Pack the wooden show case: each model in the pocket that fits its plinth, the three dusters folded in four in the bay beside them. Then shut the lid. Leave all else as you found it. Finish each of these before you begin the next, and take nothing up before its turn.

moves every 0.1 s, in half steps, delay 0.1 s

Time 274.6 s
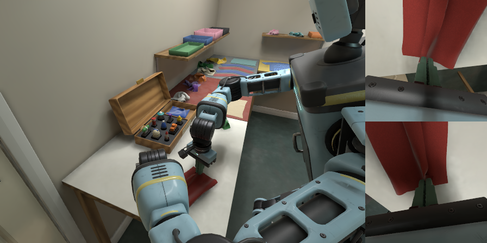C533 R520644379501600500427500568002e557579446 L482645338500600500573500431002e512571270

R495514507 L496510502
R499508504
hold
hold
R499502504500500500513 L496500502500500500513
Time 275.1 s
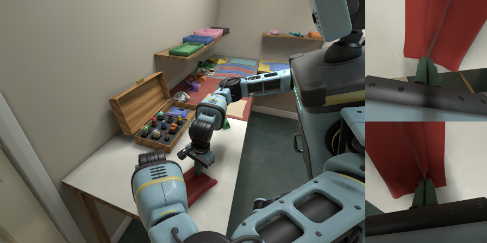C533 R519646379501600500427500568002e557579446 L482646339500600500573500431002e512572270

R495502507500500500528 L493500503500500500528
R489502509 L490498510
R486500512500500500514 L488498514500500500518
R486500512 L488500514
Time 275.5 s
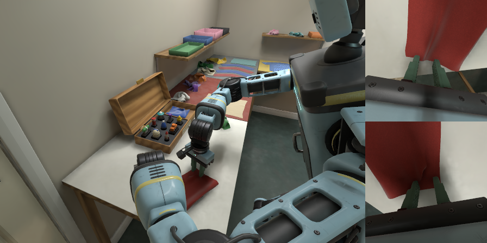C533 R518646381501600500427501569037e557579447 L480646340500600500573500431037e511572272

R488500511 L490500510
R493496507 L494496508
R498490503 L496490502
R499476502 L498474499
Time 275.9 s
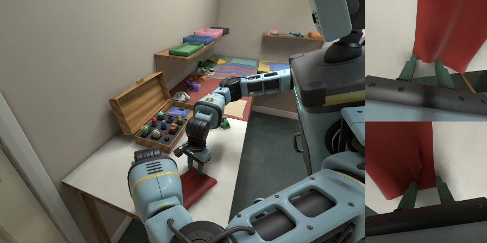C533 R516646383501600500427501569040e557579448 L479646342500600500573500431040e510572274

R502460501500502500500 L498460496
R509448504500514500500 L490448483
R516446509502524501500e499472519 L483446471
R513464506500518500500e498478513 L486464478
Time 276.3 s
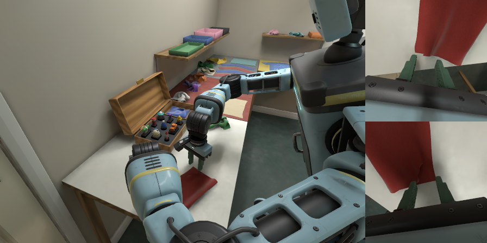C533 R517637384500600500432500573040e557574451 L477636339500600500573500431040e511567271

hold
R500502500
hold
hold
